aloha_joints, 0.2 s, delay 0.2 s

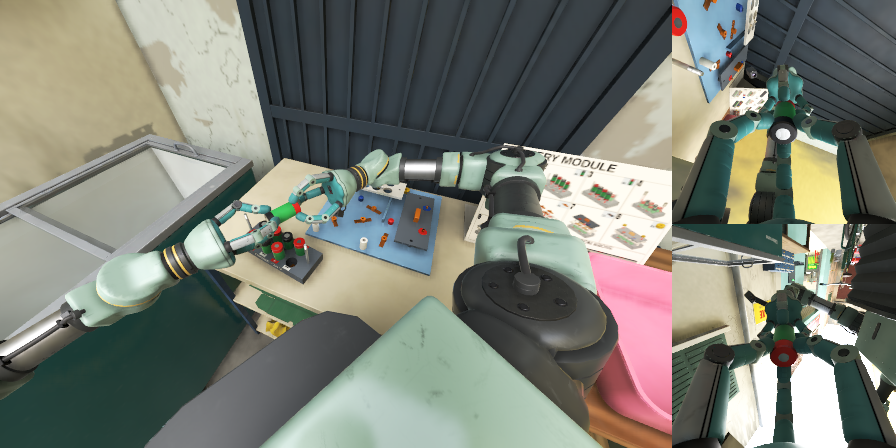R joints 67 72 -82 104 -22 67 -2, 421 -196 1065, 0 100 -1, -87 0 50, 25, tips 0 -21 145, 18 10 144, -18 11 145. L joints 68 30 -82 113 -46 12 -14, 421 -134 1064, -1 -100 0, 83 -1 56, 26, tips 0 20 146, 18 -10 146, -18 -11 146. Torso joints 357. Base. Head -37 47. Camera 89 -50 1391, 54 -41 -73, -60 -80 0
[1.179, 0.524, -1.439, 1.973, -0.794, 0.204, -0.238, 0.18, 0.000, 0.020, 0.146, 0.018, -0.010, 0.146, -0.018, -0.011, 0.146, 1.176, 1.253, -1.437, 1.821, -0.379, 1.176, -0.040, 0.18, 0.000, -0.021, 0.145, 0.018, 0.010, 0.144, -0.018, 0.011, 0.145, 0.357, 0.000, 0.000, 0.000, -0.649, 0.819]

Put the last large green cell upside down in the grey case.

[1.178, 0.526, -1.439, 1.974, -0.795, 0.205, -0.238, 0.07, 0.000, 0.005, 0.138, -0.002, 0.001, 0.134, 0.003, 0.003, 0.134, 1.176, 1.254, -1.436, 1.819, -0.378, 1.179, -0.042, 0.25, 0.000, -0.026, 0.146, 0.023, 0.013, 0.145, -0.023, 0.014, 0.146, 0.357, 0.000, 0.000, 0.000, -0.647, 0.818]
